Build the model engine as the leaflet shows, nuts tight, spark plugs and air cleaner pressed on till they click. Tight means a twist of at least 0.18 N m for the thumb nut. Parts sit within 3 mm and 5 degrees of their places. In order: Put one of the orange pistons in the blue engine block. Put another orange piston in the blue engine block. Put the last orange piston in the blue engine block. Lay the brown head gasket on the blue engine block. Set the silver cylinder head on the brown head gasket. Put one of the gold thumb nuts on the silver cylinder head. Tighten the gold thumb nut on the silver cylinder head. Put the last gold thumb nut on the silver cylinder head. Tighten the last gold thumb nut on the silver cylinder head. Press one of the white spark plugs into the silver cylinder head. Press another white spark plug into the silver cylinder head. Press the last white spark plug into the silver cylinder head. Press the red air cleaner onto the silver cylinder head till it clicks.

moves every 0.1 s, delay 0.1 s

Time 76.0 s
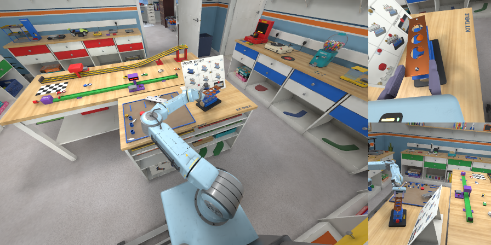C549 R543642443571541558563501422051e462612347

R500506500
R500506500
R500505500
R500505500
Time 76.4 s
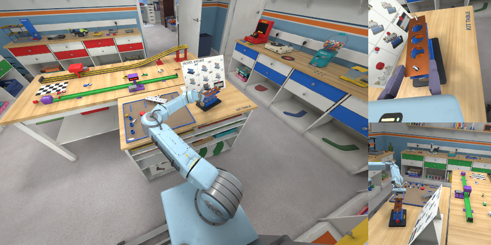C549 R543644443571540558563501422051e462614347

R500506500
R500506500
R500505500
R500505500
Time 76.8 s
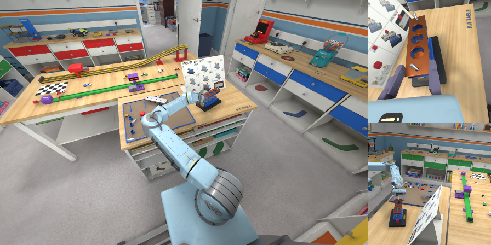C549 R543647443571540558563501422051e462616347

R500504500
R500502500
hold
hold
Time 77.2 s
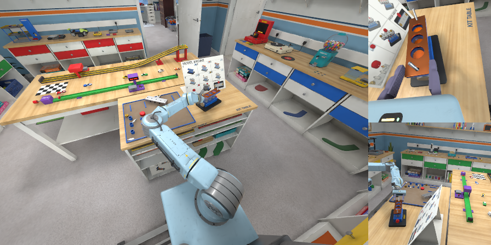C549 R543648444571540558563501422051e462617347

R500500500500501500510
hold
hold
hold
